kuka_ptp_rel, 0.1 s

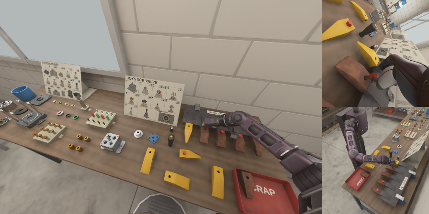R joints 59 46 -72 81 98 -49 -76, 555 -159 104, 34 0 -94, 1 100 0, 1, tips 13 32 103, 13 53 105, 6 37 54, -9 35 48, -18 35 43. Torso joints 788. Base. Camera 131 16 651, 68 17 -71, 25 -97 0

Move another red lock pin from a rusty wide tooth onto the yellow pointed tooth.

PTP_REL {A1 0.00, A2 -0.04, A3 0.02, A4 -0.11, A5 0.05, A6 -0.04, A7 -0.09}
GRIP(0.0)
SET_index({index_x 0.4, index_y -0.3, index_z -1.3})
